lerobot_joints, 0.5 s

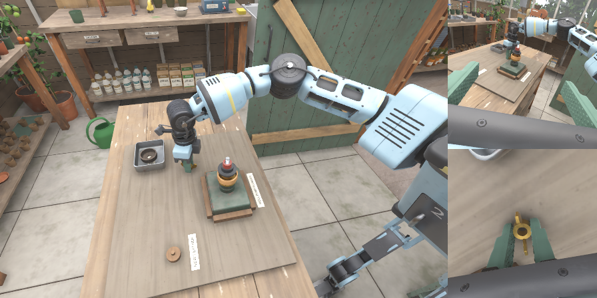R joints -39 125 43 58 -62 73 27, 564 -566 24, 0 2 -100, -54 -84 -2, 22. L joints 68 29 -7 131 -81 69 -12, 413 92 293, 15 -99 -7, -99 -15 0, 110. Torso joints 379. Base. Camera 677 -74 604, -31 -63 -71, -90 44 1
{"right_j1.pos": -38.9, "right_j2.pos": 124.9, "right_j3.pos": 43.2, "right_j4.pos": 58.4, "right_j5.pos": -62.4, "right_j6.pos": 73.5, "right_j7.pos": 26.7, "right_grip.pos": 20, "left_j1.pos": 67.8, "left_j2.pos": 28.9, "left_j3.pos": -6.7, "left_j4.pos": 131.1, "left_j5.pos": -81.5, "left_j6.pos": 68.6, "left_j7.pos": -11.5, "left_grip.pos": 100, "t1.pos": 378.9, "forward.pos": 0.0, "left.pos": 0.0, "turn_left.pos": 0.0}

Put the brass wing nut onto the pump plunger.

{"right_j1.pos": -33.6, "right_j2.pos": 124.7, "right_j3.pos": 42.3, "right_j4.pos": 59.8, "right_j5.pos": -62.8, "right_j6.pos": 77.5, "right_j7.pos": 27.7, "right_grip.pos": 0, "left_j1.pos": 67.8, "left_j2.pos": 28.9, "left_j3.pos": -6.6, "left_j4.pos": 131.2, "left_j5.pos": -81.4, "left_j6.pos": 68.6, "left_j7.pos": -11.5, "left_grip.pos": 100, "t1.pos": 378.9, "forward.pos": 0.0, "left.pos": 0.0, "turn_left.pos": 0.0}
